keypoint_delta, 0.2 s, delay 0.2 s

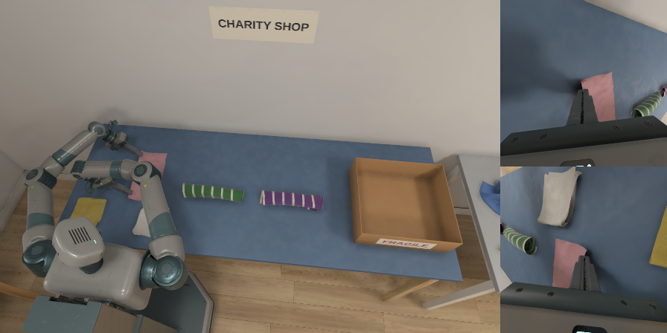R -640 1397 726, 57 82 -3, -82 57 5, 2. L -631 1397 960, 57 82 -3, 82 -57 -5, 2. Base. Camera 2245, -1 85 53, 100 2 0

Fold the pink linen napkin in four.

R500500500504497500497502500 L503500500505498499497504500 B500500500
